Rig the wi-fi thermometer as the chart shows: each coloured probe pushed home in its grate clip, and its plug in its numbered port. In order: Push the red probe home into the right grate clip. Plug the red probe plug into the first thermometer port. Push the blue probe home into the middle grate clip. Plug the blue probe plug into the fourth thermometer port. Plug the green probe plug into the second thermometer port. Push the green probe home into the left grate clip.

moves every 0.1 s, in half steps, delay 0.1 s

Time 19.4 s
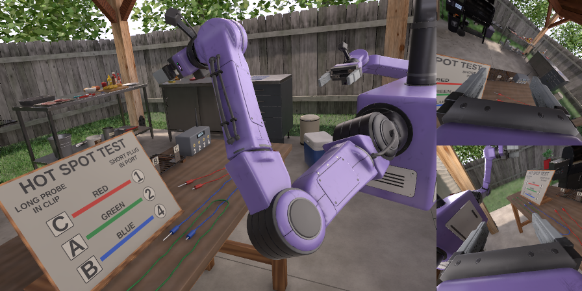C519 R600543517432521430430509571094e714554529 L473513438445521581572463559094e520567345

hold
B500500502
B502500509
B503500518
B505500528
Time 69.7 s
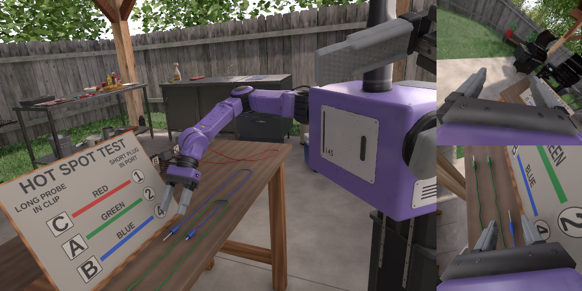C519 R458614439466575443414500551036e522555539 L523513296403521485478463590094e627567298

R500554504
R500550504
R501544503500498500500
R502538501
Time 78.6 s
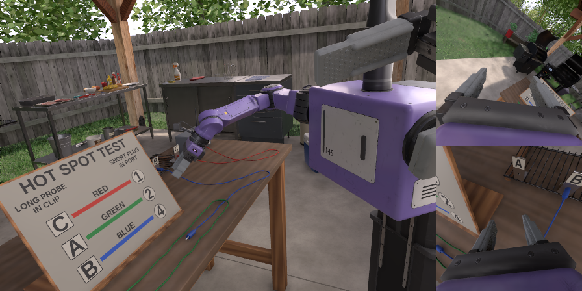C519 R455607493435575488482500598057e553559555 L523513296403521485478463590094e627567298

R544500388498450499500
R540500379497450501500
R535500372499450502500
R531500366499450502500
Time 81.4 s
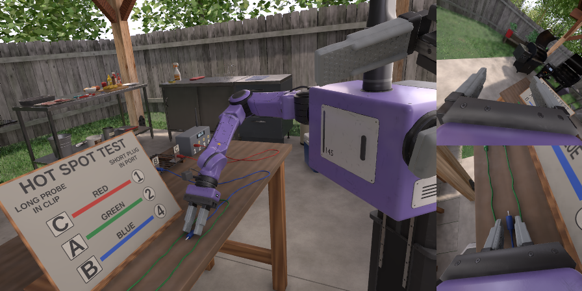C519 R471628432467573440412500548026e521560538 L523513296403521485478463590094e627567298

hold
R500504500501500498474
hold
R495504502
R495504502500500500500
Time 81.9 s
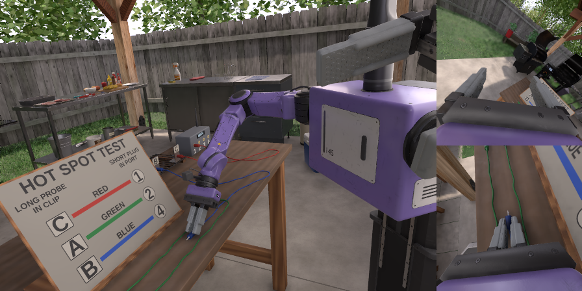C519 R471628432467573440412500548012e521560538 L523513296403521485478463590094e627567298

hold
hold
hold
R497480501500502500500
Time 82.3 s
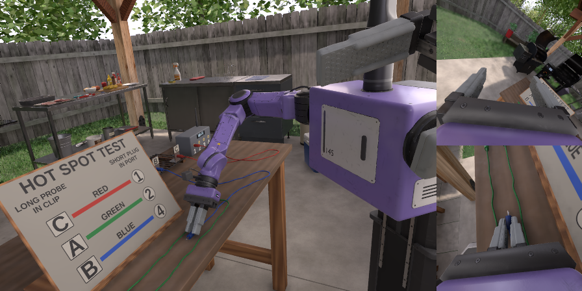C519 R471628432467573440412500548012e521560538 L523513296403521485478463590094e627567298

R496454507500504500500
R497428532500510500500
R498422566500516500500
R498434602500524500500
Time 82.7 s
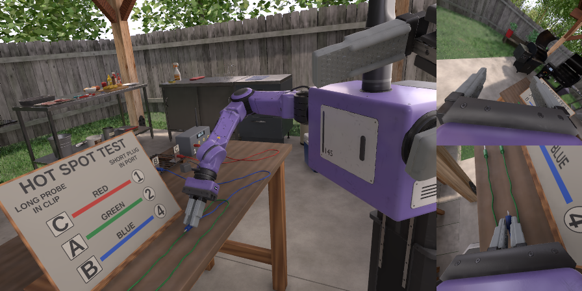C519 R470620435465573441414500551012e523558539 L522513296403521485478463590094e627567298

R497452628500528500500
R496468643500528500500
R495478649500530500500
R498486653500530500500e631508543
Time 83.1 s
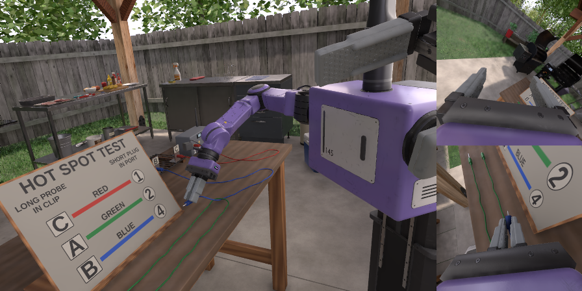C519 R470612455456572447423500563012e540557550 L523513296403521485478463590094e627567298

R500488652501530498500
R503490656501530498500
R505492657501532498500
R507494656502534501500
